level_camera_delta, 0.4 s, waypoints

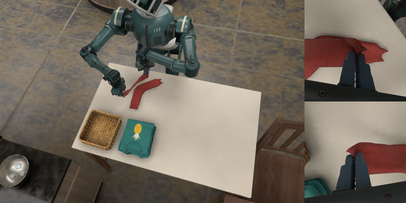R -306 1294 735, 1 100 -1, 27 0 96, 4. L -143 1294 892, 0 100 -1, 95 1 31, 4. Base. Camera 1407, -7 88 46, 100 8 0

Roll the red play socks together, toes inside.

R520500493500499500501 L517500496500498499499 B500500500
